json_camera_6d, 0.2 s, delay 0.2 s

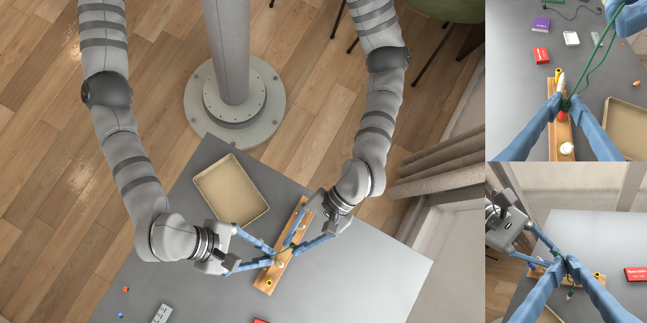R 52 204 772, 78 28 56, -21 96 -19, 1. L 124 206 880, -52 69 51, -73 -66 15, 12. Camera 1826, -1 -20 -98
{"right": {"position": [0.052, 0.204, 0.772], "rotation": [0.592, -0.030, -0.805, -0.210, 0.959, -0.191], "gripper": 0.001}, "left": {"position": [0.124, 0.206, 0.880], "rotation": [-0.437, 0.294, -0.850, -0.735, -0.662, 0.148], "gripper": 0.012}}

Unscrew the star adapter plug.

{"right": {"position": [0.052, 0.204, 0.772], "rotation": [0.593, -0.030, -0.805, -0.210, 0.959, -0.191], "gripper": 0.000}, "left": {"position": [0.123, 0.205, 0.879], "rotation": [-0.236, 0.405, -0.883, -0.928, -0.363, 0.081], "gripper": 0.000}}
